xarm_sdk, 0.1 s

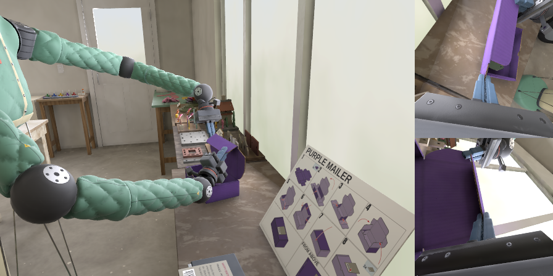R 873 69 180, 50 79 36, -41 -16 90, 2. L 836 279 176, 14 -47 -87, -94 -35 4, 2. Base. Camera 779 -998 560, 3 96 -29, 100 -4 -4
right.set_servo_cartesian([873.0, 68.7, 180.1, 67.9, 14.3, 142.1])
right.set_gripper_position(16)
left.set_servo_cartesian([836.0, 279.3, 175.7, 177.5, -29.4, -68.1])
left.set_gripper_position(14)
base.move(0.0, 0.0, 0.0)

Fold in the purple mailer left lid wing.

right.set_servo_cartesian([871.3, 67.7, 185.9, 75.9, 9.1, 143.7])
right.set_gripper_position(0)
left.set_servo_cartesian([835.9, 278.7, 175.9, 177.1, -30.2, -67.9])
left.set_gripper_position(0)
base.move(0.0, 0.1, 0.0)
